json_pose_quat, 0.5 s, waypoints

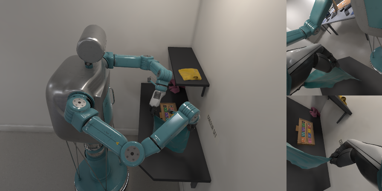R 592 -169 269, -1 0 -100, 66 75 -1, 0, tips 13 44 124, 22 49 125, 4 49 126. L 406 -62 269, -1 0 -100, 32 95 0, 0, tips 9 -53 118, 20 -40 120, 11 -60 128. Base. Camera 345 -793 961, 0 79 -61, 100 2 3
{"right": {"position": [0.592, -0.169, 0.269], "rotation": [0.004, -0.354, -0.935, 0.002], "gripper": 0.000, "thumb": [0.013, 0.044, 0.124], "index": [0.022, 0.049, 0.125], "middle": [0.004, 0.049, 0.126]}, "left": {"position": [0.406, -0.062, 0.269], "rotation": [0.003, -0.163, -0.987, 0.001], "gripper": 0.000, "thumb": [0.009, -0.053, 0.118], "index": [0.020, -0.040, 0.120], "middle": [0.011, -0.060, 0.128]}, "base": [0.000, 0.000, 0.000]}

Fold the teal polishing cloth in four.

{"right": {"position": [0.625, -0.111, 0.270], "rotation": [0.001, -0.345, -0.939, -0.001], "thumb": [0.021, 0.082, 0.100], "index": [0.017, 0.021, 0.109], "middle": [0.005, 0.033, 0.116]}, "left": {"position": [0.439, -0.003, 0.270], "rotation": [0.001, -0.172, -0.985, -0.002], "thumb": [0.020, -0.076, 0.103], "index": [0.019, -0.028, 0.112], "middle": [0.005, -0.039, 0.117]}}
